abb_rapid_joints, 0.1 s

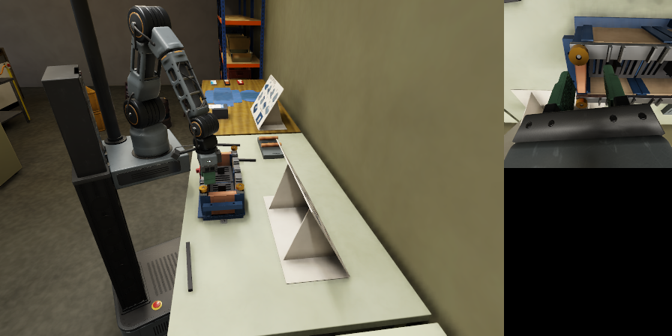R joints 66 15 135 0 30 125, 187 -291 174, 0 0 -100, 19 98 0, 44. Torso joints 579. Base. Camera -77 -1053 682, 43 74 -51, 87 -49 2
MoveAbsJ [66.2,15.2,134.7,-0.4,30.0,124.8], vmax, fine, tool0;
g_MoveTo 44.1;
Set_torso [578.8];
Set_base [0.0,0.0,0.0];

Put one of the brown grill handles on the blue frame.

MoveAbsJ [61.4,15.3,133.2,0.5,31.6,119.3], vmax, fine, tool0;
Set_base [0.1,0.0,0.0];
